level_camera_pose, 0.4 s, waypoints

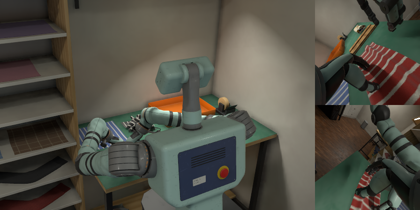R -95 936 1378, -2 100 -1, -88 -2 -48, 52, tips 13 7 104, 18 72 105, 3 72 105. L -168 999 1466, 1 100 0, -88 1 -48, 51, tips 13 -8 105, 18 -71 105, 4 -71 105. Base. Camera 1013, 1 44 90, 100 -2 0
R476734594498600499412498452052t500500500i500500500m500500500 L458750616501600500412501452051t500500500i500500500m500500500 B500500500

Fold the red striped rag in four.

R476734595498600499412498452053 L458750617501600501412501452052
